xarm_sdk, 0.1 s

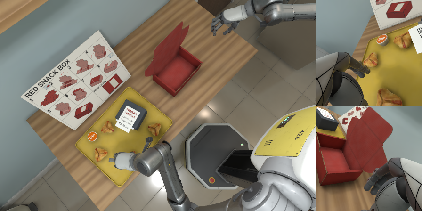R 565 -284 171, 10 10 -99, 70 70 14, 38, tips 14 24 134, 25 77 135, 6 78 135, -12 79 131. L 454 466 76, -5 5 -100, -73 -68 0, 104, tips 9 10 133, 26 -112 135, 7 -113 136, -11 -43 72. Base. Camera 375 346 939, 18 -18 -97, -71 -71 0
right.set_servo_cartesian([565.4, -283.6, 171.5, 171.8, 0.2, 135.1])
right.set_gripper_position(311)
right.move_thumb(14.1, 23.6, 134.3)
right.move_index(24.8, 77.4, 135.2)
right.move_middle(6.1, 78.0, 135.0)
right.move_ring(-11.7, 78.5, 131.1)
left.set_servo_cartesian([454.4, 465.7, 75.7, -179.9, 4.2, -47.0])
left.set_gripper_position(850)
left.move_thumb(8.8, 10.0, 133.1)
left.move_index(25.8, -112.2, 134.9)
left.move_middle(7.1, -112.8, 135.7)
left.move_ring(-10.6, -43.2, 71.7)
base.move(0.0, 0.0, 0.0)

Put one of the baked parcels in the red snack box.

right.set_servo_cartesian([565.4, -283.7, 171.5, 171.7, 0.2, 135.1])
right.set_gripper_position(313)
right.move_thumb(13.8, 23.5, 134.2)
right.move_index(24.8, 77.9, 135.1)
right.move_middle(6.1, 78.1, 134.9)
right.move_ring(-11.6, 78.6, 131.1)
left.set_servo_cartesian([454.3, 465.9, 62.3, -180.0, 4.1, -47.1])
left.set_gripper_position(753)
left.move_thumb(9.8, 2.2, 134.1)
left.move_index(25.8, -104.6, 136.0)
left.move_middle(7.1, -106.1, 135.7)
left.move_ring(-10.3, -43.0, 72.2)
base.move(0.0, 0.1, 0.0)
